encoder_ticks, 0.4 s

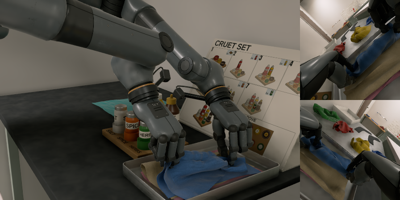R joints 76 23 -86 71 -130 77 -71, 581 17 60, -4 8 -100, 81 -58 -8, 0, tips 16 42 122, 24 54 123, 6 45 63, -14 43 56. L joints 66 44 -88 67 110 -18 -29, 703 146 32, 12 -10 -99, -68 71 -16, 5, tips 17 -30 124, 25 -59 125, 6 -44 75, -13 -41 67. Torso joints 710. Base. Camera 749 -626 390, -29 91 -28, 95 31 1
2912,2313,1064,2854,574,2929,1239,0,16,42,122,24,54,123,6,45,63,-14,43,56,2793,2552,1045,2807,3296,1848,1722,5,17,-30,124,25,-59,125,6,-44,75,-13,-41,67,710,0,0,2048

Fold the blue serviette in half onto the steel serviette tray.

2912,2313,1064,2854,575,2930,1239,0,19,56,116,23,40,117,6,45,63,-13,43,56,2791,2563,1041,2821,3294,1853,1725,0,16,-37,124,23,-50,124,6,-44,76,-13,-41,67,710,0,0,2048
